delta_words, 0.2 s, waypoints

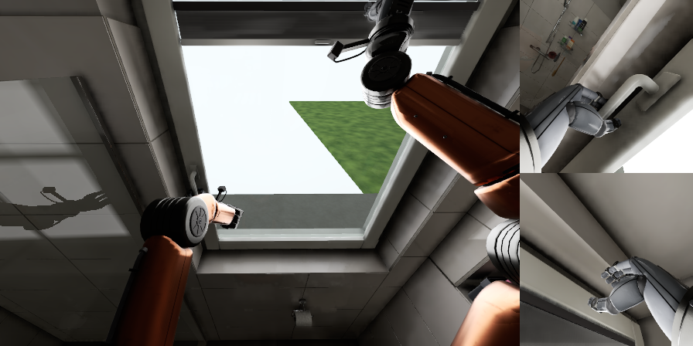R 236 -130 488, 5 -29 96, 21 -93 -29, 40, tips 13 13 104, 18 65 106, 3 65 105, -10 66 102. L -272 451 582, -38 -2 92, 92 0 38, 15, tips 13 -24 104, 18 -50 105, 4 -52 105, -10 -49 102. Camera 1998, 0 53 85, 100 0 0

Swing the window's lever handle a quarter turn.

R right 47 up 57 near 57 tipaway 7 cw 1 tipleft 6 close 1t500500500i500500500m500500500r500500500 L right 12 up 2 near 1 tipright 9 close 2t500503500i500502500m500506500r500503500
